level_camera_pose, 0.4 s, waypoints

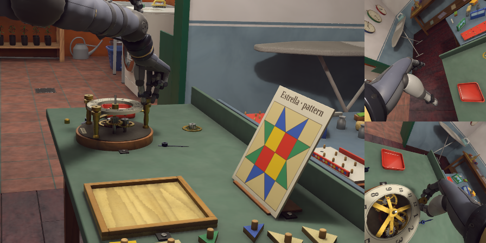R -77 323 1318, 0 100 -1, 45 1 89, 15, tips 15 33 124, 24 63 125, 5 62 125, -10 41 57, -21 41 52. L -175 121 1621, 0 100 0, -83 0 -56, 96, tips 15 12 123, 21 -106 124, 4 -106 125, -13 -107 122, -28 -104 102. Base. Camera 1230, 1 28 96, 100 -5 0
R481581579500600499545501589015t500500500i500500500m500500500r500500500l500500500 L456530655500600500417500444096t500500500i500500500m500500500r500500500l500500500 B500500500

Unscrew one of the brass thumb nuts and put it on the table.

R481580580501600500504500600001t500516495i499493498m500492497r499502498l500501499
